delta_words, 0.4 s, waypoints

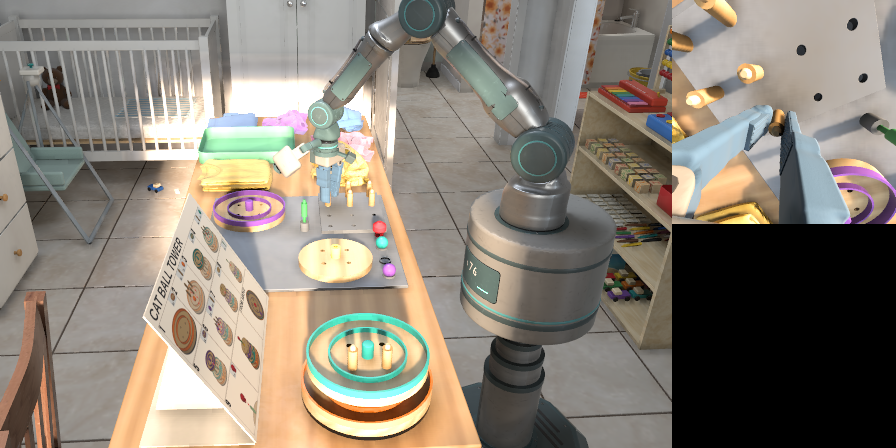R -20 775 1608, 1 100 1, -61 1 -79, 16. Base. Camera 823, 0 47 88, 100 -1 0

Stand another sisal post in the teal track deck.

R right 8 up 43 near 49 ccw 2 close 5 B500500500
